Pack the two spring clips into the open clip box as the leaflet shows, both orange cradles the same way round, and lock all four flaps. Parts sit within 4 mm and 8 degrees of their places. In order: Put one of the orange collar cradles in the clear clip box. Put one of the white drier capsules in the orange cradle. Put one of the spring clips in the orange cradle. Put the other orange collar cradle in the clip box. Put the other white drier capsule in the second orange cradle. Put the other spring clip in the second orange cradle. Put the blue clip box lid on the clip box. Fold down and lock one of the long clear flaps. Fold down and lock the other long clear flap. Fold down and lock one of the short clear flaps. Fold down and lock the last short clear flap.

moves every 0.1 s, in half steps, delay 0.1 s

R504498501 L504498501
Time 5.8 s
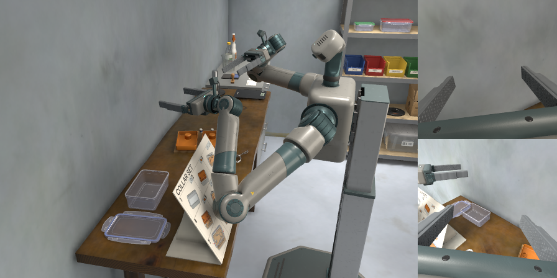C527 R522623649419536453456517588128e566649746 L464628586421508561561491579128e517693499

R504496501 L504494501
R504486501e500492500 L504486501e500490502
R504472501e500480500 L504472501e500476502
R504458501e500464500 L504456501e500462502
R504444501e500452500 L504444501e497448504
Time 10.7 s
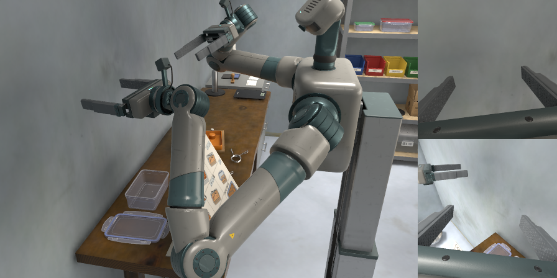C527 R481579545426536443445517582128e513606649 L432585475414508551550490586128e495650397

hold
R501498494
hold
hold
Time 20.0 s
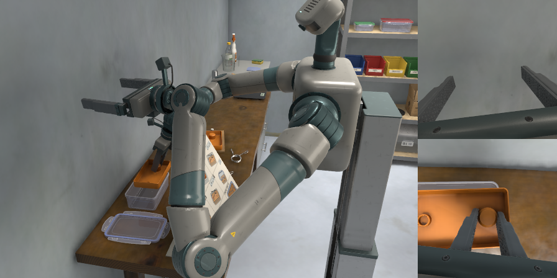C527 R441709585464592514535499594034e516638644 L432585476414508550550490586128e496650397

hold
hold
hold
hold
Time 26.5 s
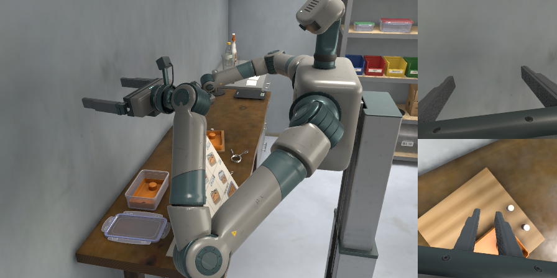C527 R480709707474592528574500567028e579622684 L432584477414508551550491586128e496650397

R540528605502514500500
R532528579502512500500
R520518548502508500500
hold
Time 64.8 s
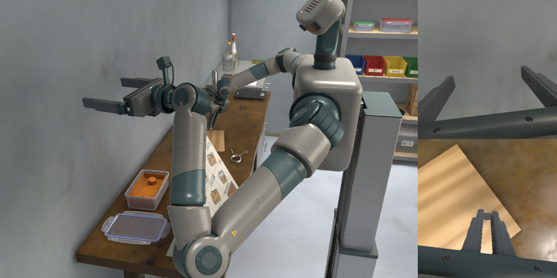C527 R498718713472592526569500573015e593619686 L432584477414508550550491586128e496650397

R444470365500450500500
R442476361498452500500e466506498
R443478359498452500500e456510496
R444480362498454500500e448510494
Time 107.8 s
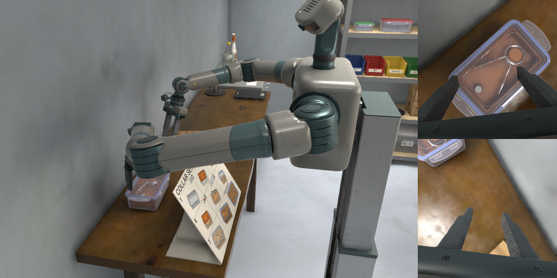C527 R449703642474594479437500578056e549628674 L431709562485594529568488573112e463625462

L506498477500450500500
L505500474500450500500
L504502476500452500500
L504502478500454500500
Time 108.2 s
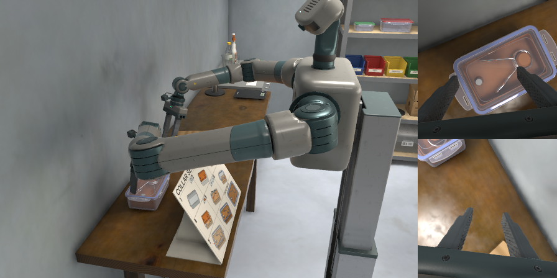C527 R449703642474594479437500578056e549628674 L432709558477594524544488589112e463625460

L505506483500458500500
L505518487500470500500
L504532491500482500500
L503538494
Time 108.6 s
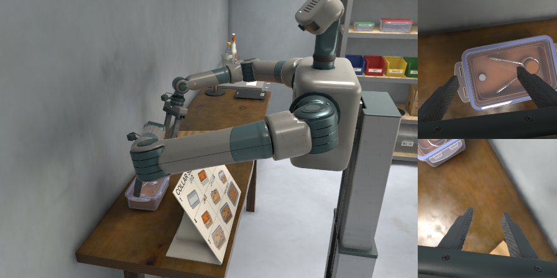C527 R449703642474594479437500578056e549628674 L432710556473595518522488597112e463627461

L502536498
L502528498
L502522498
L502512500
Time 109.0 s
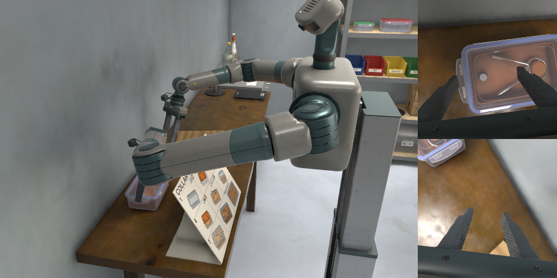C527 R449703642474594479437500578056e549628674 L432716555472595516518488598112e464631462

L504506503500500502496
L503506505
L503506505498500500495
L503506505
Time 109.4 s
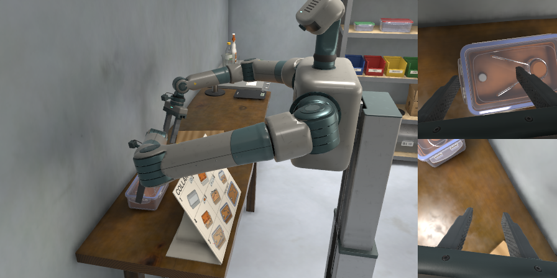C527 R449703642474594479437500578056e549628674 L432717556471594517518488598108e464632462

L503506505498500500495
hold
hold
hold
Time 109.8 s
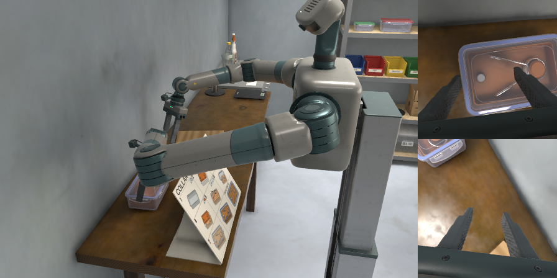C527 R449703642474594479437500578056e549628674 L432717557472594518518487597101e464632463

L503494496
L503482496e497484506
L502462498496500501500e494472513
L504444509494500501511e492458523
L509444538487500502500
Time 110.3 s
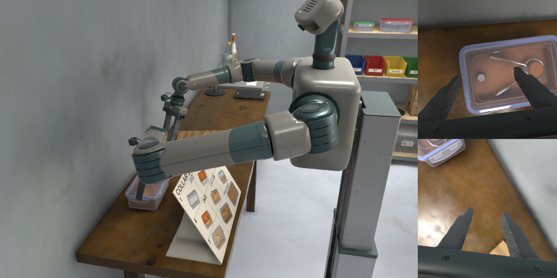C527 R448703642474594479437500578056e549628674 L432714557471594516518489598103e464630464

L516456570481500503500
L522474602477500504500
L523488616475500505500
L522502614477500506500
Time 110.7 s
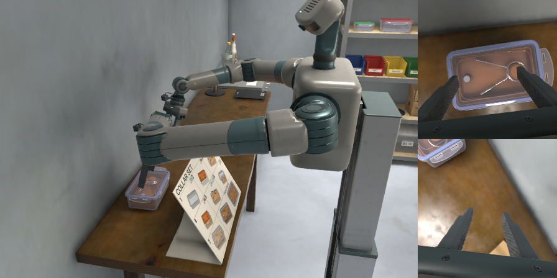C527 R449703642474594479437500578056e549628674 L434707569470595507518499598112e464624478

L521512597479500506500
L517526564485500505500
L510538532
L504542509
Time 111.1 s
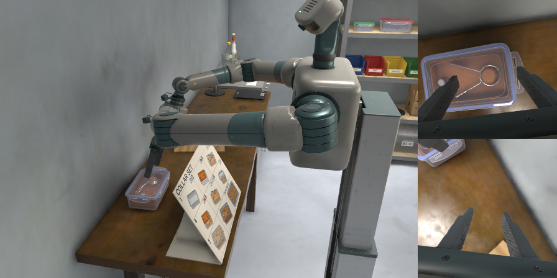C527 R449703642474594479437500578056e549628674 L438711585468594495518512598112e473626506

L502538498
L501530496500500500500
L500522498
L501512496
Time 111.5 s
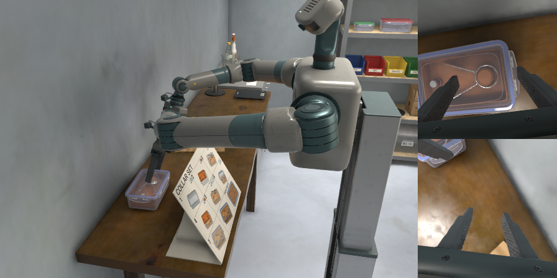C527 R448703642474594479437500578056e549628674 L437716585468594495518512598112e474629507

L501506494500500500496
L501506492
L501506492502500500493
L502506490
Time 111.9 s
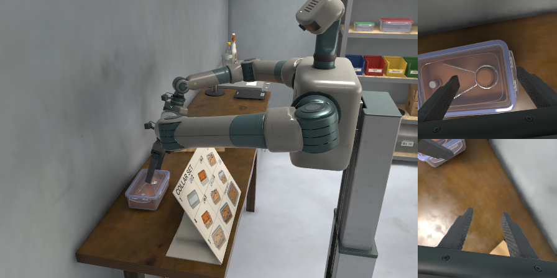C527 R449703642474594479437500578056e549628674 L437717585467594494518513598106e474630508

L501506492502500498497
hold
hold
hold
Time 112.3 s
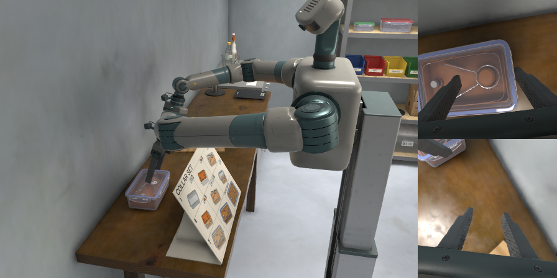C527 R449703642474594479437500578056e549628674 L437717584467594493518513597103e474630507

L503494496
L502482498
L502466498
L502450498504500501511
L502434498506500501500
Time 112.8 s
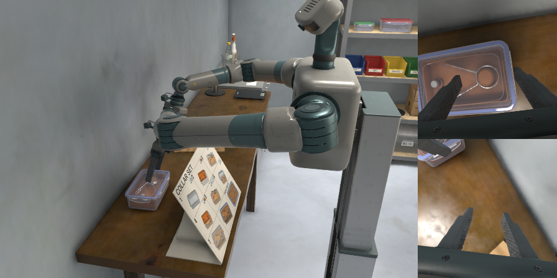C527 R448703642474594479437500578056e549628674 L437715584468594494518513598101e474628507

L502420498510500502500
L502398500514500501500
L502382502516500501500
L502388502514500501500
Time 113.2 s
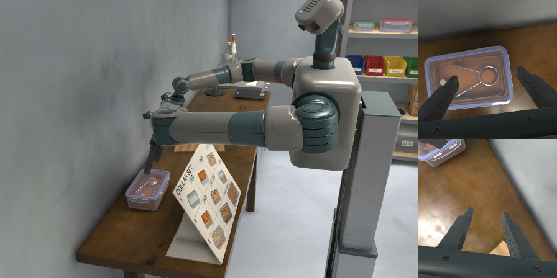C527 R449703642474594479437500578056e549628674 L437703584467594498518508598112e470622502

L502408500512500500500
L504442501508500501500
L502468498
hold
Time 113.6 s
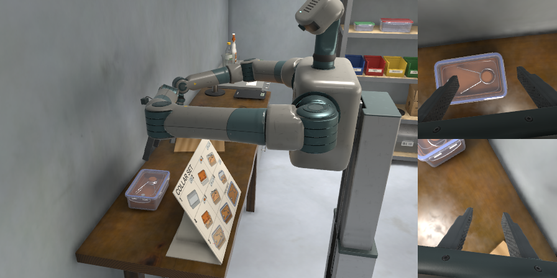C527 R449703642474594479437500578056e549628674 L437687585466594505518501598112e467613497

hold
hold
hold
hold
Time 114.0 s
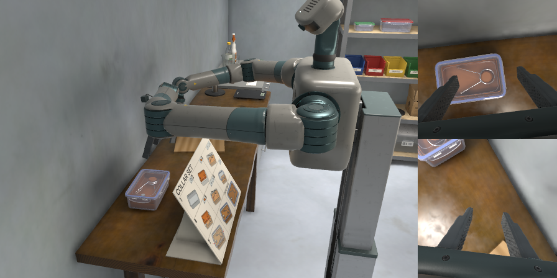C527 R449703642474594479437500578056e549628674 L437686585466594506518500598112e467613496

hold
hold
hold
hold
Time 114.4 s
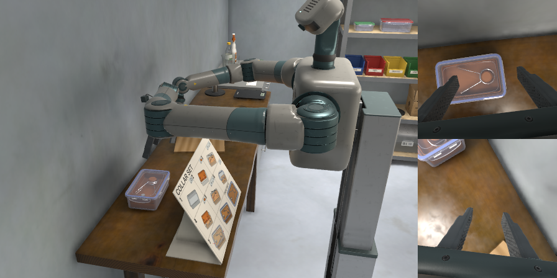C527 R449703642474594479437500578056e549628674 L437686585466594506518500598112e467613496

hold
hold
hold
hold
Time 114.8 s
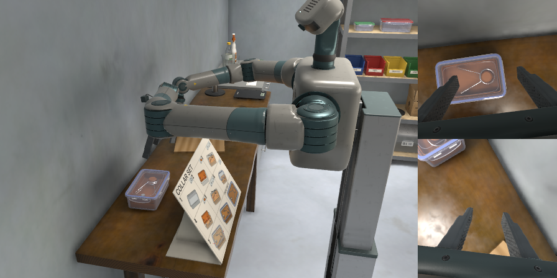C527 R449703642474594479437500578056e549628674 L437686585466594506518500598112e467613496

done
